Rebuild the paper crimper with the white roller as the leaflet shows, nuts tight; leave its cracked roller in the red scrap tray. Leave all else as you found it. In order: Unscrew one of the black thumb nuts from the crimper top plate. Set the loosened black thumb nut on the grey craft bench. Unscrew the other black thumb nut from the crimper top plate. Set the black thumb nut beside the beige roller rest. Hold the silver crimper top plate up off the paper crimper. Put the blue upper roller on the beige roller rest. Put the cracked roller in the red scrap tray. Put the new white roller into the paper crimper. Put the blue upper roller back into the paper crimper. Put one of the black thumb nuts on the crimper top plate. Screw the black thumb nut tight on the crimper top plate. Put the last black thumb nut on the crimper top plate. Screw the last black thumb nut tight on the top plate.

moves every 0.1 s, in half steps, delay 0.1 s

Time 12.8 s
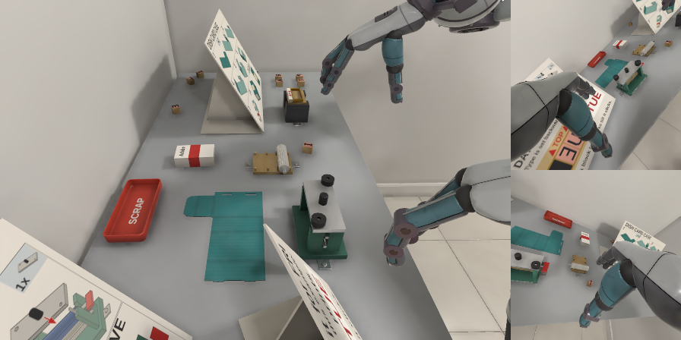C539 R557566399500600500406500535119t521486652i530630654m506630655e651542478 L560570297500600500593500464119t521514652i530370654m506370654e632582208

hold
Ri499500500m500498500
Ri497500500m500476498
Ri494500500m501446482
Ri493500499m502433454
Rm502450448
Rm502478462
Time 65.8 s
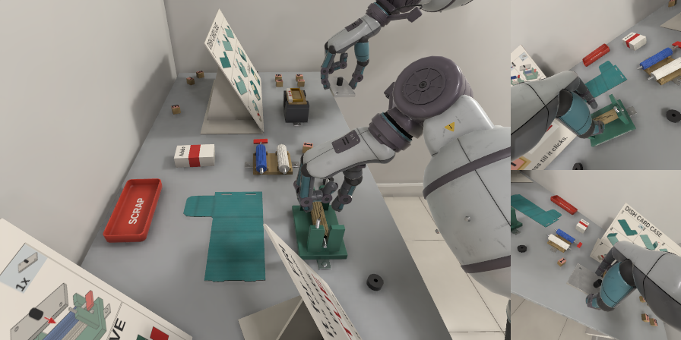C539 R559582448500600500400500498032t522522653i522592654m509556578e689520500 L534605349501600500600499506019t521470653i523415655m509446593e601588248

L502524500e511506494
L500504500
hold
hold
hold
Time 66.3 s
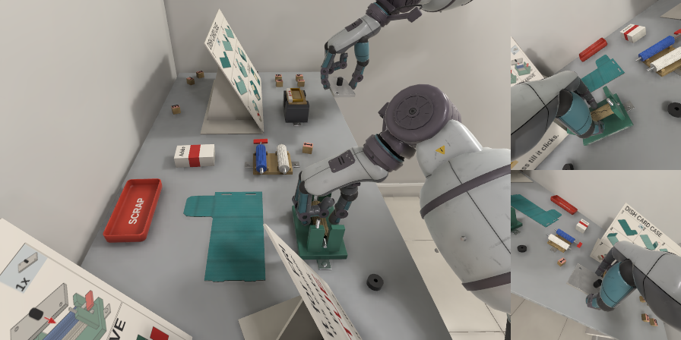C539 R559582448500600500400500498032t522522653i522592654m509556578e689519500 L534610349501600500600499506019t521470653i523415655m509446593e602588248

Lt500496500i500503500
Lt500494500i500504500
Rt503520497 Li501504500
Lt500495500i501505500
Lt500495500i501505500
Lt500495500
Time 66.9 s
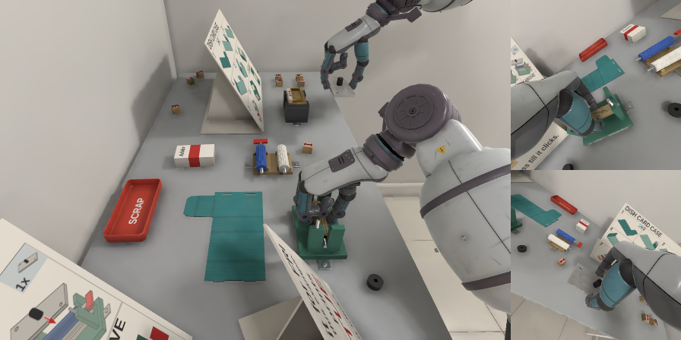C539 R559582448500600500400500498032t523522653i522592654m509556578e689519500 L534610349501600500600499506010t522463654i523420655m509446593e602588248

Lt500497499
Lt501491497i501509497m500500497
Lt501484495i502515495m500501496
Lt501483495i502517495
Lt501482495m500500496
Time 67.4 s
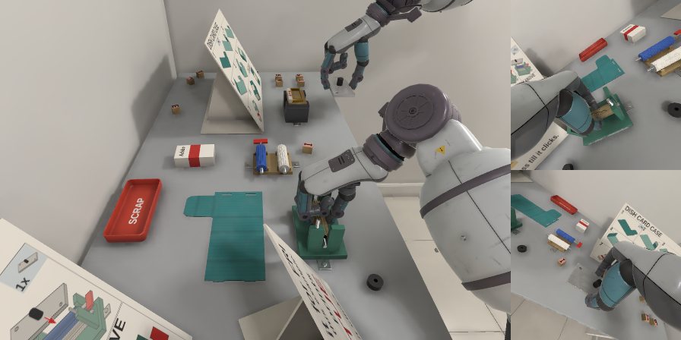C539 R559582448500600500400500498032t523522653i522592654m509556578e689519500 L534610349501600500600499506007t521461653i524422654m509446590e602588248

Rt501521496 L502496500m500500496
L502480500t502483495m500500496
L500458500i503517495m500500496
L500426500
L498406500m500500496e462476517
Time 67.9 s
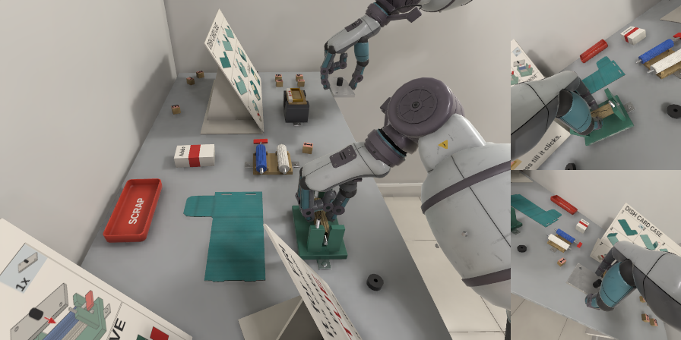C539 R559582448500600500400500498032t523522653i522592654m509556578e689520500 L534604349501600500600499506007t521461653i523422655m509446584e600587249

L488396504e451468525
L468406504m500499497e447464529
L435438509e454466532
L407476512e460470532
Rt500521496 L391504516500502500500m500499498e466474531
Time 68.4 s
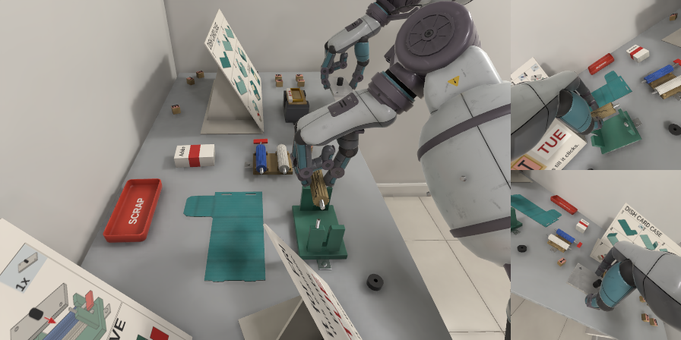C539 R559582448500600500400500498032t523522653i522592654m509556578e689519500 L525584350501600500600499506007t521461653i524422655m509445580e588579256

L387510517e466476531
L387510517e468474534
L389510517e469474536
L389510517500502502500
L387512515
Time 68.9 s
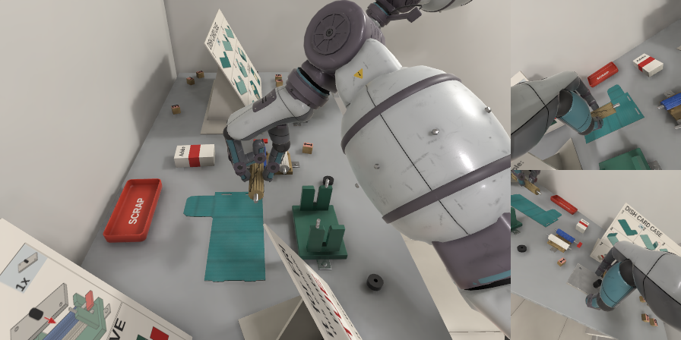C539 R559582448500600500400500498032t522522653i522592654m509556578e689520500 L498586355502600499600498505007t521461653i524422655m509444578e580572266

L387510517
L387510517503502504500
L389510517e468460551
L389510515e467452553
L389510517e466448563
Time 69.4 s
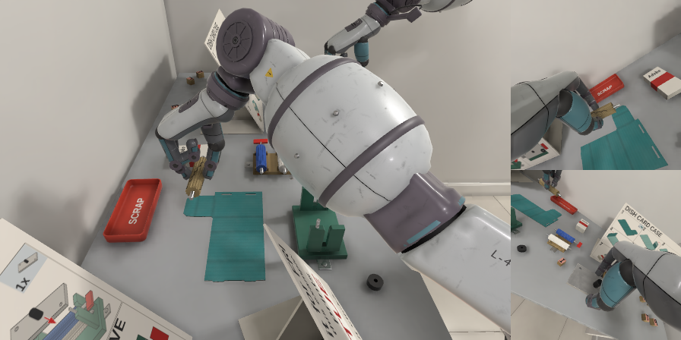C539 R559582448500600500400500498032t522522653i522592654m509556578e689520500 L470589359502600499600498503007t521461653i524422655m509444578e571561280

L387512517e467444571
L389512517501502504500e468436579
L393514516e471426585
L417538513e482438579
L443566510
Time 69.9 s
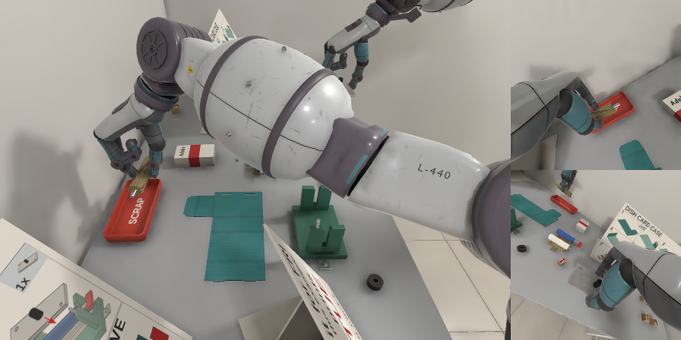C539 R559582448500600500400500498032t522522653i522592654m509556578e689520500 L443592363503600500600497502007t521461653i524422655m509444578e563544301

L470578504
L486566500
L498542498
hold
hold
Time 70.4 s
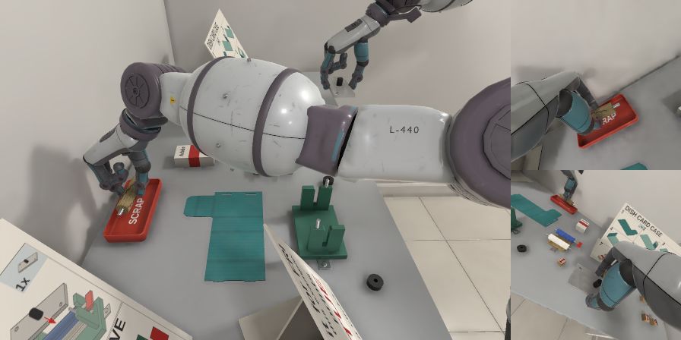C539 R559582448500600500400500498032t522522653i522592654m509556578e689520500 L437606364502600500600498502007t521461653i524422655m509444578e564542309

hold
hold
hold
L502502498
L506504497
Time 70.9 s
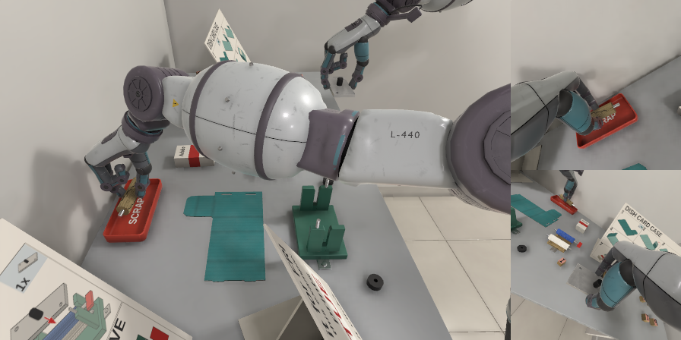C539 R559582448500600500400500498032t522522653i522592654m509556578e689520500 L437606364501600500600499502007t521461653i524422655m509444578e564542308

L507506495
L507506495
L506508497
L504512499
L500512500
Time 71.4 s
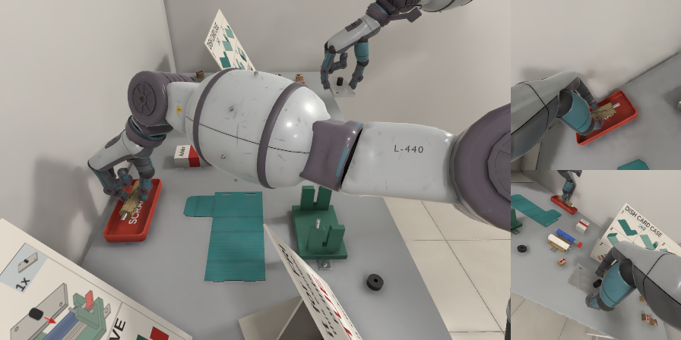C539 R559582448500600500400500498032t522522653i522592654m509556578e689520500 L439609363501600500600499502007t521461653i524422655m509444578e564545306

L500510500
L500510500
L500510500
L500512500
L500510500t503484495
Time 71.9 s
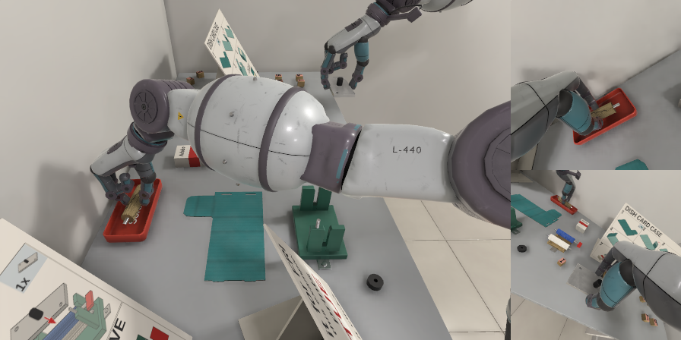C539 R559582448500600500400500498032t522522653i522592654m509556578e689520500 L438611363501600500600499502007t521461653i524422655m509444578e565545307

L502512500
L500510500
L500512500
L500510500
L502512500
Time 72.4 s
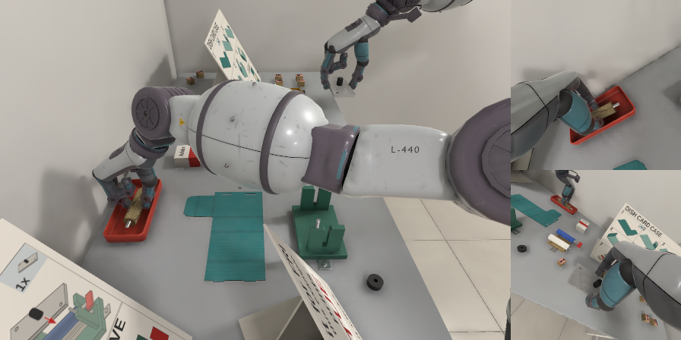C539 R559582448500600500400500498032t522522653i522592654m509556578e689520500 L438614363501600500600499502008t522461653i524422655m509444578e565545308

L500500500
hold
hold
hold
L502500498
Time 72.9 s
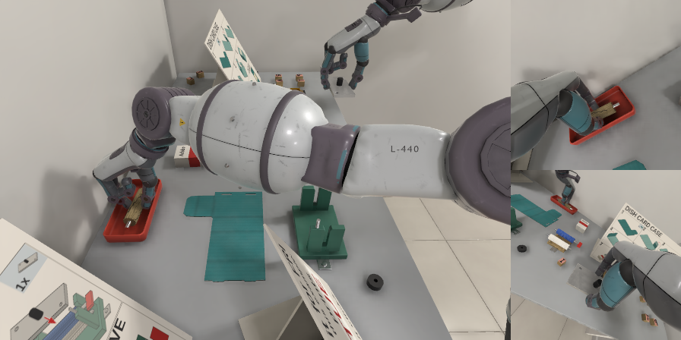C539 R559582448500600500400500498032t522522653i522592654m509556578e689520500 L438614363501600500600499502008t522461653i524422655m509444578e565545309

hold
Lt502488497i502513496
Lt501496499i501504499
Lt500501500i500499500
hold
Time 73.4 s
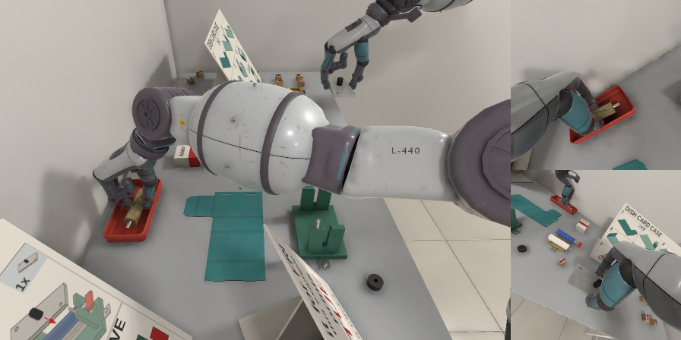C539 R559582448500600500400500498032t522522653i522592654m509556578e689520500 L439614363501600500600499502009t522462653i524421655m509444578e565546308

Lt500501500
Lt500501500i500499500
Lt500503500i500497500
Lt500504500i499497500
Lt500505500
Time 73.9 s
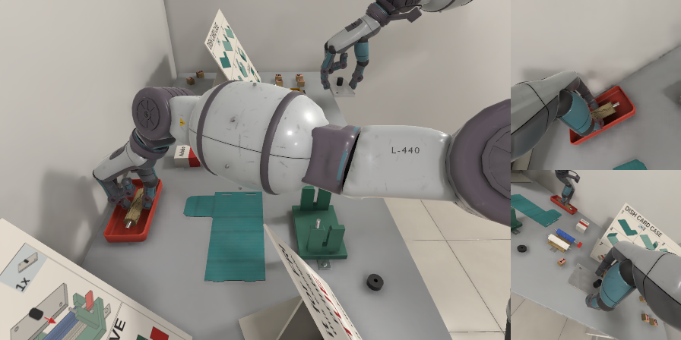C539 R559582448500600500400500498032t522522653i522592654m509556578e689520500 L439614363501600500600499502013t522464653i524417655m509444578e565546308

Li500500499
L500496500t500503500i500501500
L500470500
L502440500
L509410505t500499500m500501504
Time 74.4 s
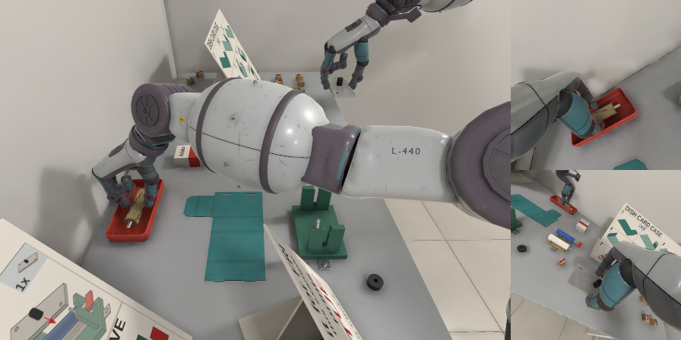C539 R559582448500600500400500498032t522522653i522592654m509556578e689520500 L439609363501600500600500502016t522467653i523417655m509444578e565546306

L524406511m500502508
L552430525m500502509
L580466542500498498500m500501509
L598494552500498498500m500500503e524558471
L600498555m500500503
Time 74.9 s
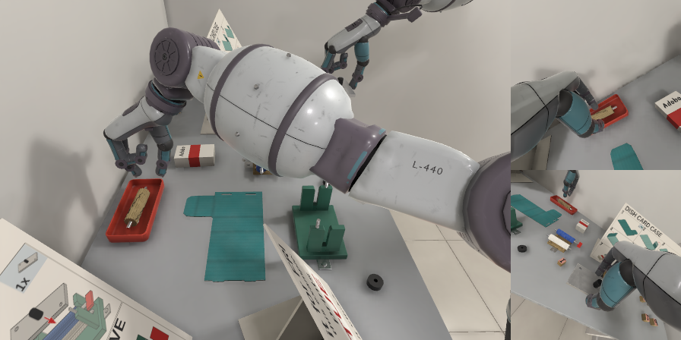C539 R559582448500600500400500498032t522522653i522592654m509556578e689520500 L453594370500600500600500503014t522466653i523418655m509447589e567554297

L602502553m499500503
L602502553
L602502553500498498500m500499502
L602502555m500499501
L602504555e524532511
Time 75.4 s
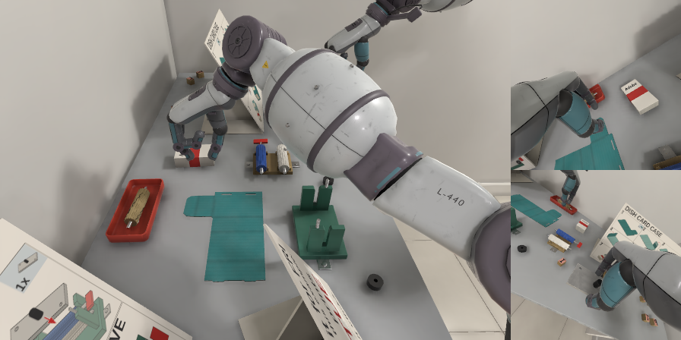C539 R559582448500600500400500498032t522522653i522592654m509556578e689520500 L478594383499600500600501504014t522466653i523418655m509446592e575567295

L602502555e522528515
L602502555499498496500e523528521
L604504555e526530527
L602502555498498498500e526526529
L600502555e526524531
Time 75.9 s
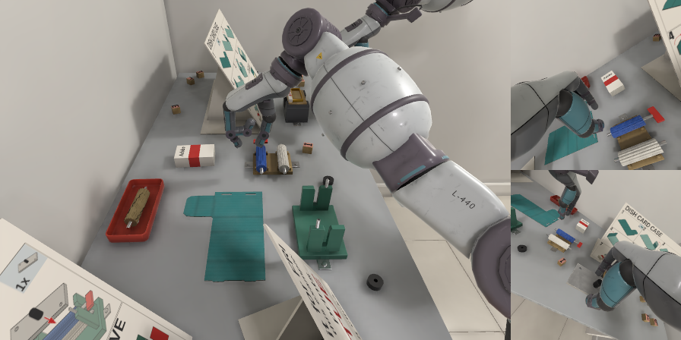C539 R559582448500600500400500498032t522522653i522592654m509556578e689520500 L503594396500600500600500505014t522466653i523418655m508446593e581574299

L598510554e529526533
L587522547e528528529
L557538531e524524517
L522548511500498498500e519518504
L502534502
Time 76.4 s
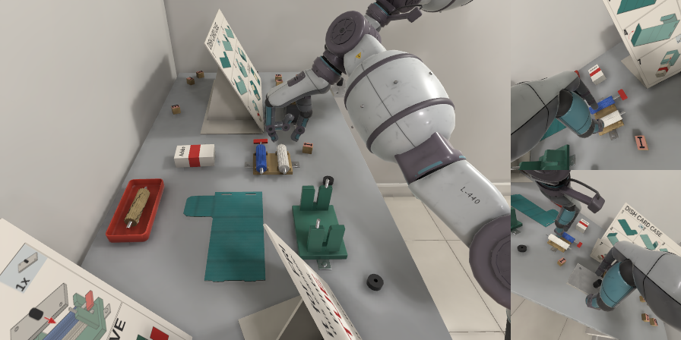C539 R559582448500600500400500498032t522522653i522592654m509556578e689520500 L520600406500600500600500506014t522466653i523418655m508446593e587580304

L500516500
hold
hold
hold
hold
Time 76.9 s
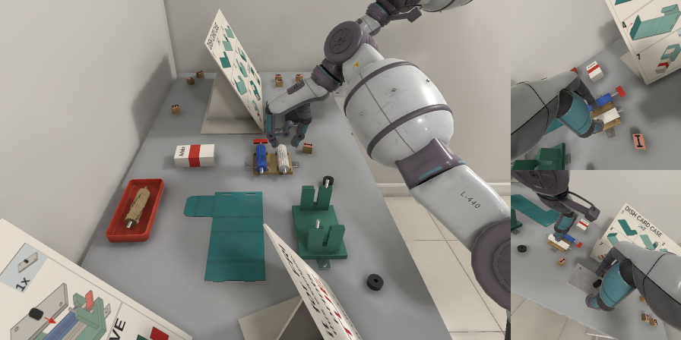C539 R559582448500600500400500498032t522522653i522592654m509556578e689520500 L521602406500600500600500506014t522466653i523418655m508446593e588581304

Rt500520497i503479496 L496524501t499502501i499498500
L494546501t499503501i499497500
L496558501t500503500
L498546500
L502528500
hold
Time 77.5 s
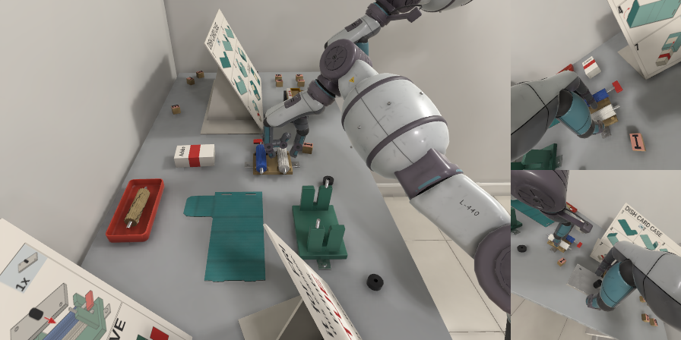C539 R559582448500600500400500498032t521521653i522592654m509556578e689520500 L520613406501600500600499506019t521469653i522415655m508446593e591584303

hold
hold
hold
Lt500496500i501505500
Rt502521496 Lt500495500i501507500
Lt500495500
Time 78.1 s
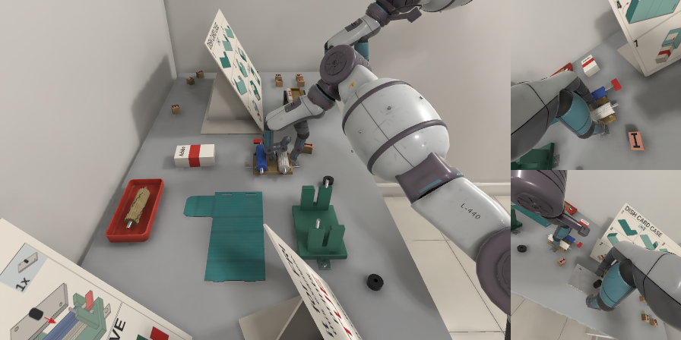C539 R559582448500600500400500498032t521521653i522592654m509556578e689520500 L520613406500600500600500506014t522467653i523418655m508446593e591584303

Lt500496500i501507500
Lt500496500i501507500
Lt500497499i500505498
Lt500491497i501510496m500500497
Lt501484495i502516494m500501496
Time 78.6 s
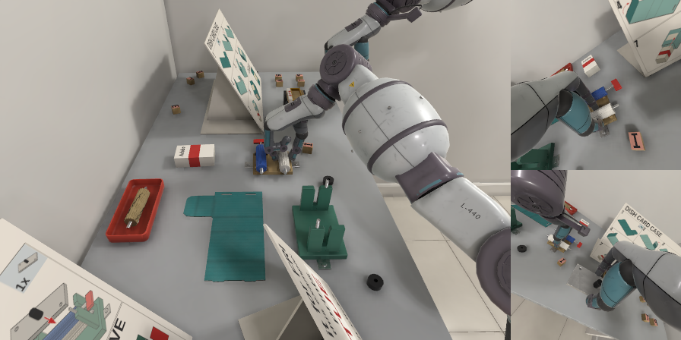C539 R559582448500600500400500498032t521522653i522592655m509556578e689520500 L520613406500600500600500506010t522465653i524423655m508446592e591584303

Lt502483495
Li503517495m500500496
L500486500m500500496
L500464500m500500496
L500432500m500500496e478478505
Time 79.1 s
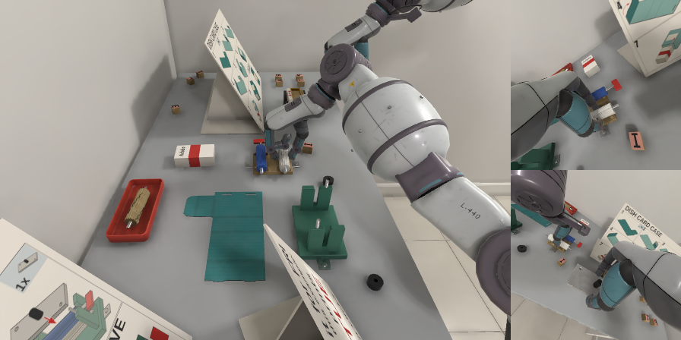C539 R559582448500600500400500498032t521522653i522592655m509556578e689520500 L520610406500600500600500506009t522464653i524424655m509446586e590583303

L502408498e471470506
L507404477m500500496e472474490
L517422443
L523450412m500499497
L526470396
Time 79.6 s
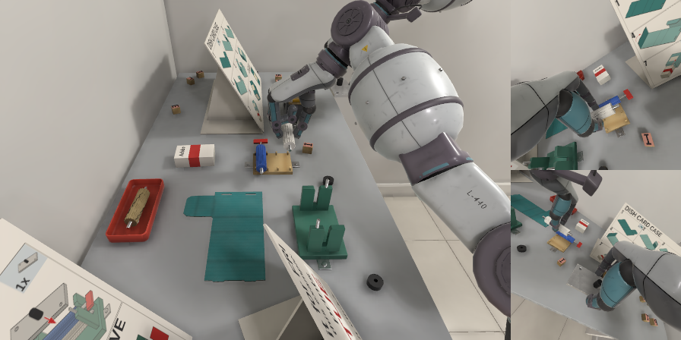C539 R559582448500600500400500498032t521522653i522592655m509556578e689520500 L522591396500600500600500506009t522464653i524424655m509446581e586580297

L528480389
L529484387m500499499e511514402
L530486389e513508399
L530486389e515506401
Rt503521497 L530486389
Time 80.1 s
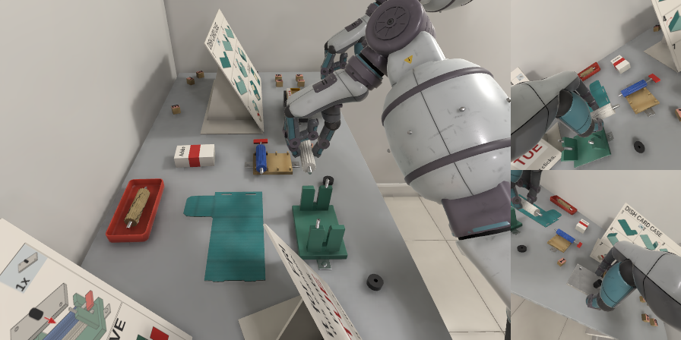C539 R559582448500600500400500498032t521522653i522592655m509556578e689519500 L529586369500600501600500506009t522464653i524424655m509444579e589584273

L530488389
L524502408
L514524438
L506534467
L500522488
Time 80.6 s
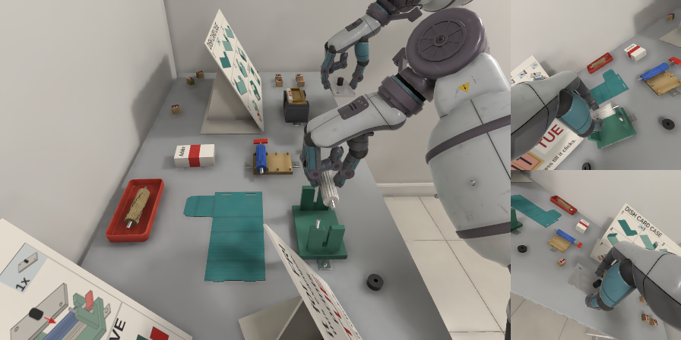C539 R559582448500600500400500498032t522522654i522592655m509556578e689520500 L534589350500600500600500506009t522464653i524424655m509444579e596586255

hold
hold
hold
hold
L498518500498496500500
L496538501496492501500e506506501
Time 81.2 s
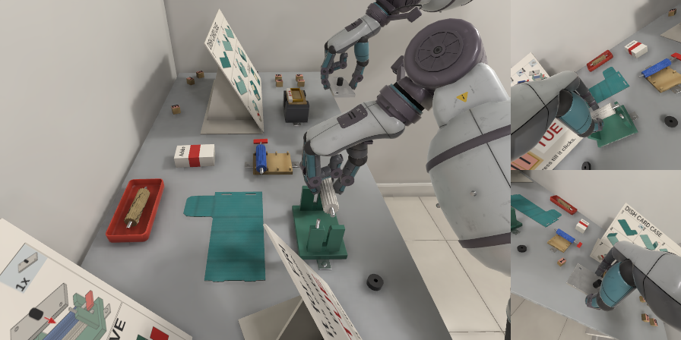C539 R559582448500600500400500498032t522522654i522592655m509556578e689520500 L534590350500600500600500506009t522464653i524424655m509444579e597586254

L496550501
L498548500498496500500
L500554500
L502556500
L500552498
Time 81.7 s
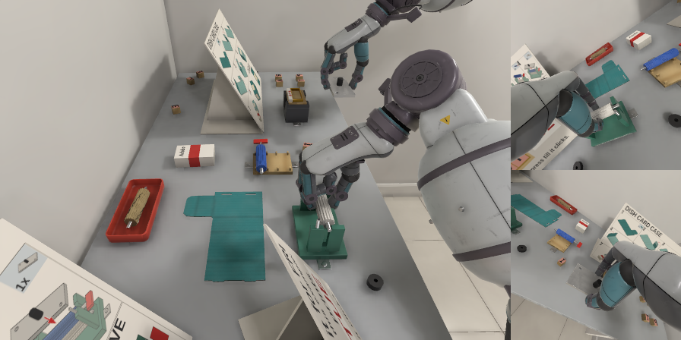C539 R559582448500600500400500498032t522522654i522592655m509556578e689520500 L533602350501600498599499511009t521464653i524424655m509444579e601590254

L500544500
L500526500
hold
Lt503484496
L502500500
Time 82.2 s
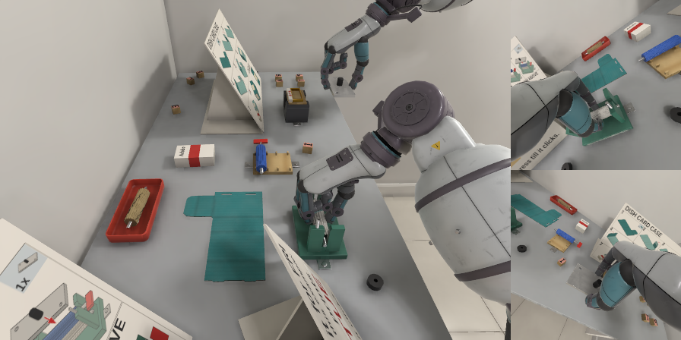C539 R559582448500600500400500498032t522522654i522592655m509556578e689520500 L533610350501600498599500511009t521464653i524424655m509444579e603591253

hold
hold
L500500500t502492498i501508498
Lt500501500i500501500
Li500499500
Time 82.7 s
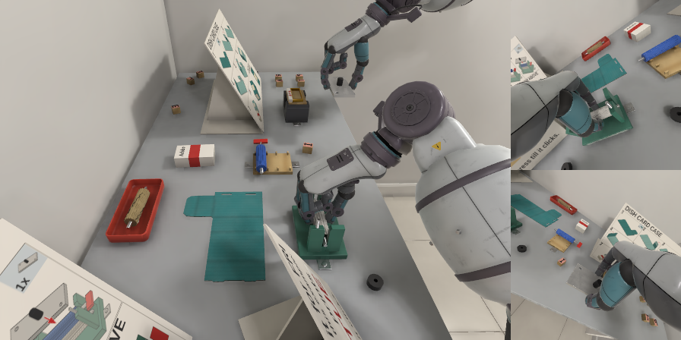C539 R559582448500600500400500498032t522522654i522592655m509556578e689520500 L533610350501600498599500511010t522464653i524423655m509444579e603591253

Lt500501500
Li500499500
Lt500501500
Lt500505500i499495500m500500501
Rt501521496 Lt500507500i498492499m500499504
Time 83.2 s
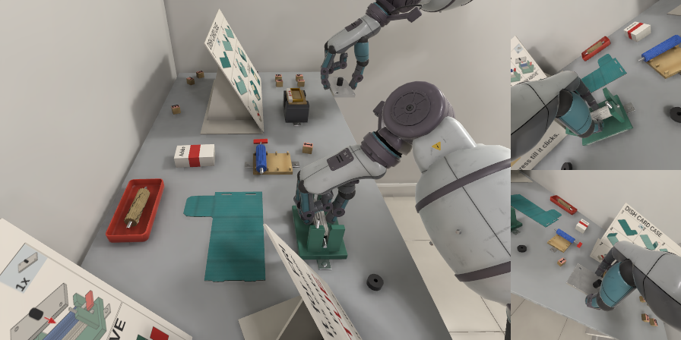C539 R559582448500600500400500498032t522522654i522592655m509556578e689520500 L533610350501600498599500511013t521466653i524421655m509444579e603591253

Lt500504500i498494499m500500506
Li499497500m500501505
L500484500t500498500m500502509e492492497
L500454500m500501507e480484501
L500420500m500500506e469478510
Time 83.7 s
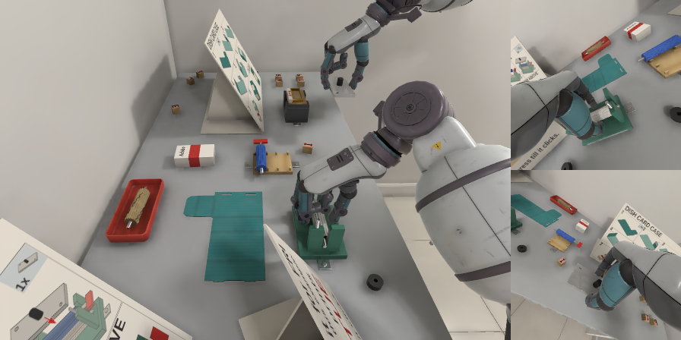C539 R559582448500600500400500498032t522522654i522592655m509556578e689520500 L533608350501600498599500511020t521471653i522414655m509446588e602590253

L500396500e460474519
L494400517m500500502e452474537
L478418545500502500500
L464454575
L454484595500502500500
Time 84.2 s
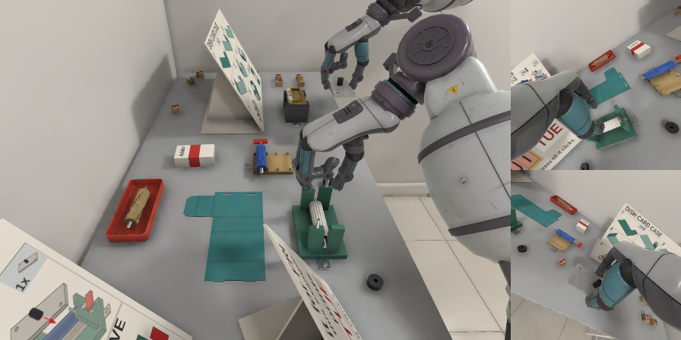C539 R559582448500600500400500498032t522522654i522592655m509556578e689520500 L531586355500600499600500510019t521470653i522415655m509446593e591584264

L451508603502502500500
L451516605
L449516604502502502500e475478588
L449516606
L449516606502504502500
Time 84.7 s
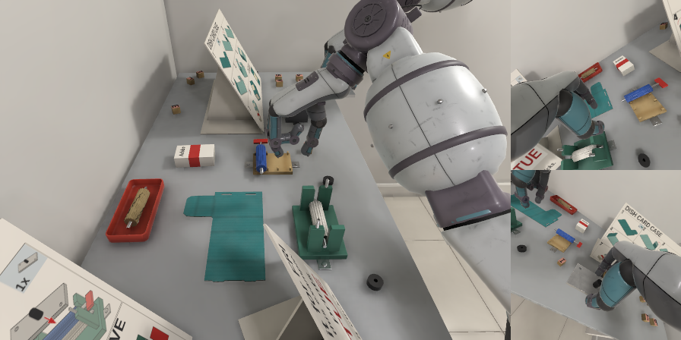C539 R559582448500600500400500498032t522522654i522592655m509556578e689519500 L519588380501600499600499509019t521470653i522415655m509446593e584579288

L449516606
L451524599
L457538588
L470554564502502502500e502492546
L486560530
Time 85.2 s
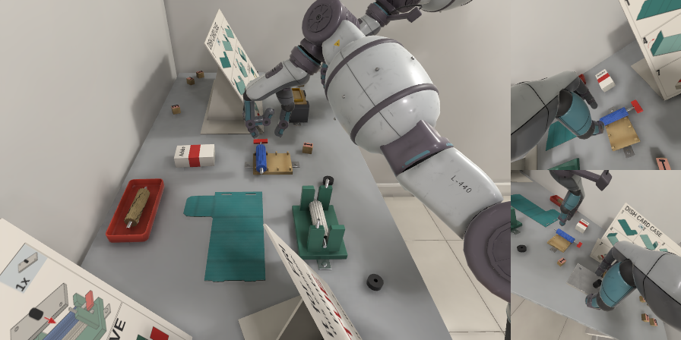C539 R559582448500600500400500498032t522522654i522592655m509556578e689520500 L507595405502600499600498507019t521470653i522415655m509446593e582573309

L495550505
L500526498
hold
L502502500
hold
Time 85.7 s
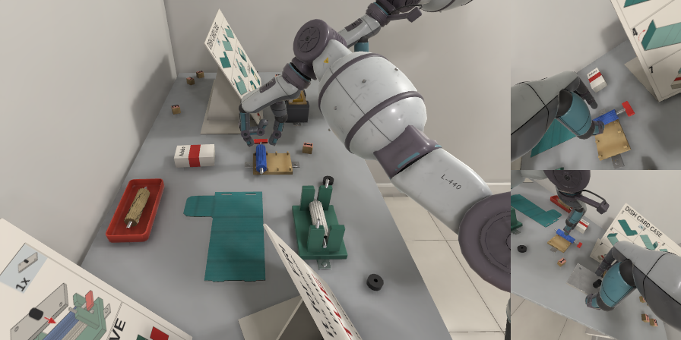C539 R559582448500600500400500498032t522522654i522592655m509556578e689520500 L506602407501600500600499506019t521470653i522415655m509446593e583575308

hold
hold
L498524500
Rt500521496 L498548500500502502500
L498560500
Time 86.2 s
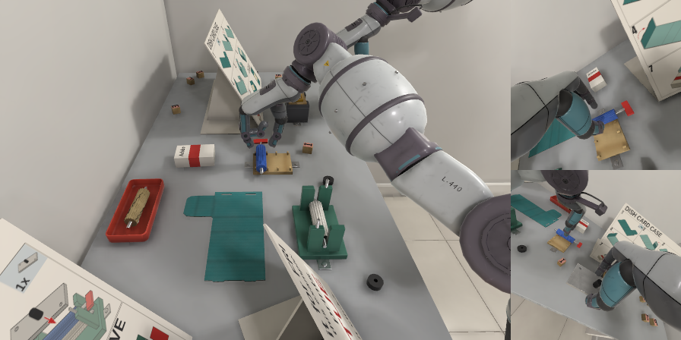C539 R559582448500600500400500498032t522522654i522592655m509556578e689520500 L506607407501600500600499506019t521470653i522415655m509446593e585577308

L498546500
L500526500
hold
hold
hold
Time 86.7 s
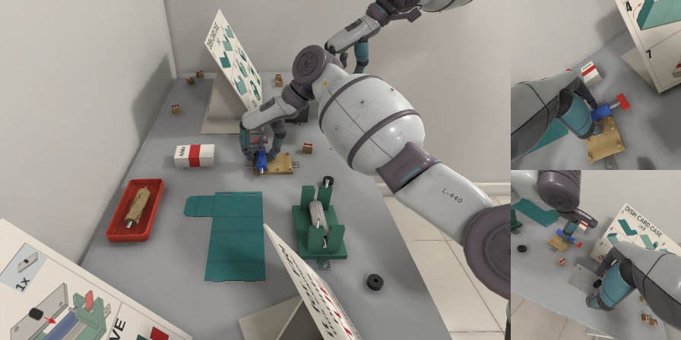C539 R559582448500600500400500498032t521522654i522592655m509556578e689520500 L506613407500600500600500505019t521470653i522415655m509446593e586579307

hold
Lt500498501i501505500
Lt500496501i501506500
Lt500496500i501506500
Lt500494500i500506500
Lt500494500i500506500
Lt500498500i500501500
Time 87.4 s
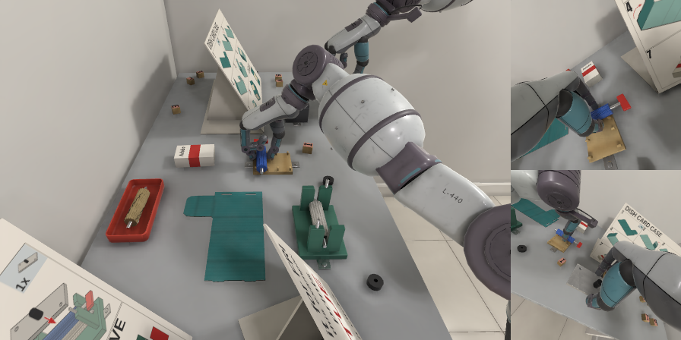C539 R559582448500600500400500498032t521522654i522592655m509556578e689520500 L506613407500600500600500505011t521465654i523421655m509446593e586579307

Lt500494498i501507498m500500499
Lt501488496i502514495m500500496
Lt502482495i503519494
Lm500500496
Lt502482495m500500496
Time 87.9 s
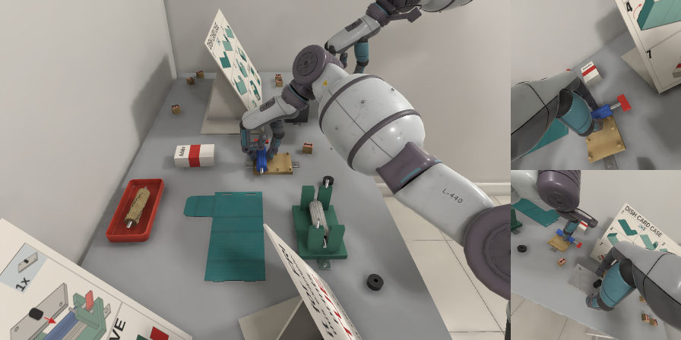C539 R559582448500600500400500498032t521522654i522592655m509556578e689520500 L506613407500600500600500505009t521464653i524424655m509446589e586579307

Lm500500496
L500488500m500500496
L500466500e488486500
L500438500m500500496e482478500
L500414500e476470503
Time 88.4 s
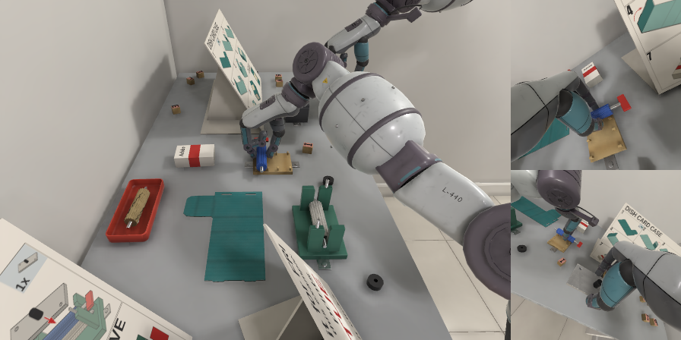C539 R559582448500600500400500498032t521522654i522592655m509556578e689520500 L506609407500600500600500505009t521464653i524424655m509446584e584577307

L510410485500500498500m500500496
L521418459
L535444431m500499498
L543466414
L548482407
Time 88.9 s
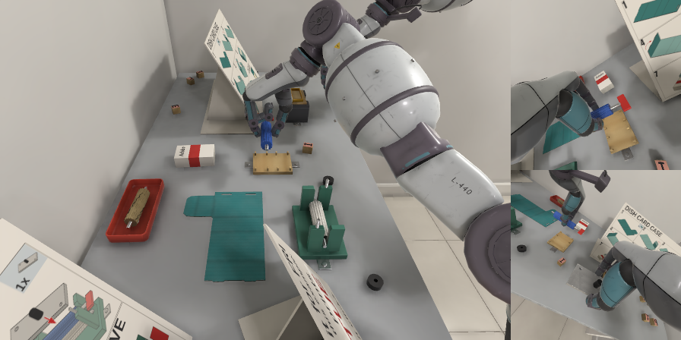C539 R559582448500600500400500498032t521522653i522592655m509556578e689520500 L510591398500600500600500505009t521464653i524424655m509445579e582576298

Rt502521496 L552488404e514526411
L552488404e514520411
L550488405e517518413
L550488405e521516416
L550488405498498498500e523514416
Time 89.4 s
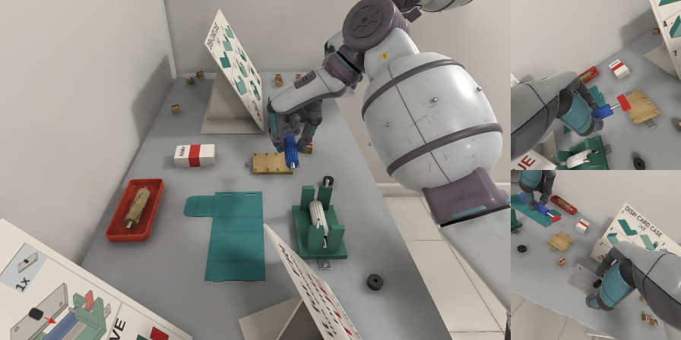C539 R559582448500600500400500498032t522522653i522592655m509556578e689520500 L523587375500600501600500505009t521464653i524424655m509445579e587582276

L548488405
L548496407
L538508422
L521526447
L506532473
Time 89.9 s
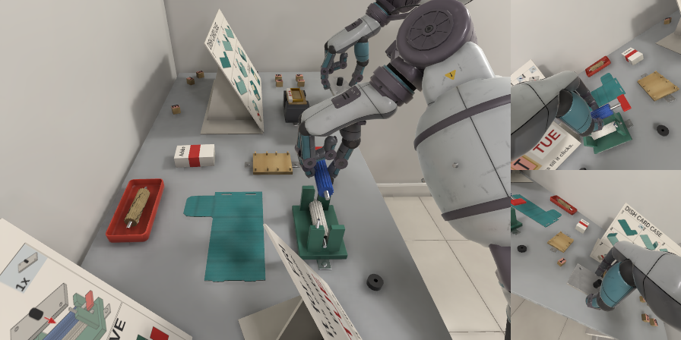C539 R559582448500600500400500498032t522522653i522592655m509556578e689520500 L533586353499600500600500506009t521464653i524424655m509445579e595585257

L501520490
hold
L500500500
hold
hold
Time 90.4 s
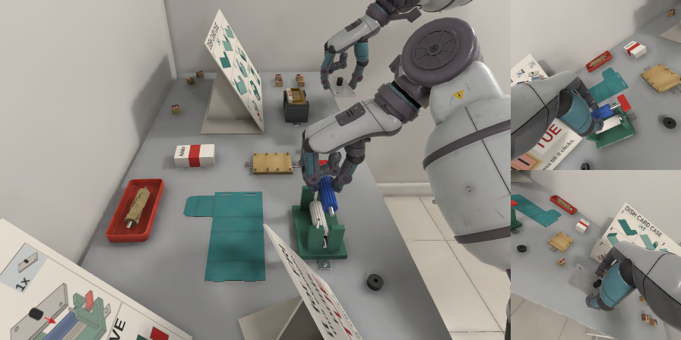C539 R559582448500600500400500498032t522522653i522592655m509556578e689520500 L534590351500600500600500506009t521464653i524424655m509445579e596586256

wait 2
L500520500502500500500
L498540498e518510483
L497552496502500500500e522512481
L498546498e518510483
L500546500
